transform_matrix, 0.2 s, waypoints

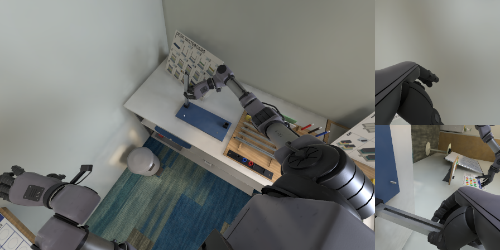R 570 -405 180, 84 26 -48, -30 95 -1, 13, tips 15 32 124, 22 61 126, 5 60 125, -12 43 55, -28 40 51. L 560 273 397, 65 28 -71, -56 -45 -69, 96, tips 15 12 123, 26 -105 124, 5 -106 125, -16 -106 122, -40 -102 103. Base. Camera 202 -41 869, 29 -28 -92, -70 -71 0
right matrix: -0.454 -0.297 0.840 0.570 -0.150 0.955 0.256 -0.405 -0.878 -0.009 -0.478 0.180; gripper: 0.013; thumb: 0.015 0.032 0.124; index: 0.022 0.061 0.126; middle: 0.005 0.060 0.125; ring: -0.012 0.043 0.055; little: -0.028 0.040 0.051
left matrix: 0.515 -0.564 0.645 0.560 -0.848 -0.448 0.284 0.273 0.129 -0.693 -0.709 0.397; gripper: 0.096; thumb: 0.015 0.012 0.123; index: 0.026 -0.105 0.124; middle: 0.005 -0.106 0.125; ring: -0.016 -0.106 0.122; little: -0.040 -0.102 0.103
base: 0.000 0.000 0.000

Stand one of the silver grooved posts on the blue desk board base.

right matrix: -0.454 -0.297 0.840 0.571 -0.150 0.955 0.256 -0.405 -0.878 -0.010 -0.478 0.174; gripper: 0.000; thumb: 0.020 0.069 0.106; index: 0.020 0.039 0.117; middle: 0.005 0.041 0.115; ring: -0.012 0.043 0.056
